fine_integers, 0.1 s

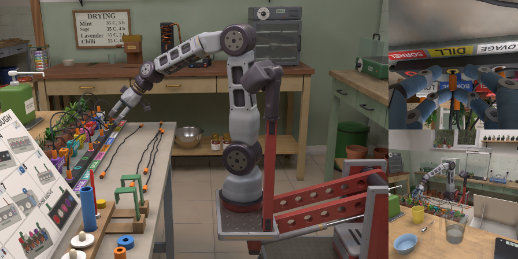R 811 -168 864, 66 -7 -74, 9 100 -1, 29, tips 18 -23 146, 18 22 146, -18 8 144, -18 -10 144. Base. Camera 437 1382 1295, 3 -95 -30, -100 -2 -2
81051,-16835,86418,1084,24089,-554,2905,1842,-2272,14648,1842,2233,14639,-1842,780,14377,-1842,-997,14406,0,0,0

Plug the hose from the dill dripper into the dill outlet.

81066,-16798,86136,1076,24139,-549,2877,1842,-2279,14646,1842,2243,14634,-1842,-379,13815,-2042,62,13940,-9,22,0
